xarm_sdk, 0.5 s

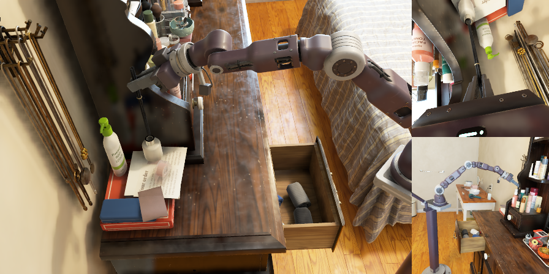R 713 380 552, 74 43 -52, -50 87 0, 11. Camera 35 766 1146, 51 -46 -73, -71 -70 -7
arm.set_servo_cartesian([713.4, 379.8, 551.5, -180.0, 58.9, -150.0])
arm.set_gripper_position(83)

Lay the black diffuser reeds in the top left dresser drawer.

arm.set_servo_cartesian([699.1, 372.2, 554.6, -188.6, 56.2, -158.3])
arm.set_gripper_position(61)
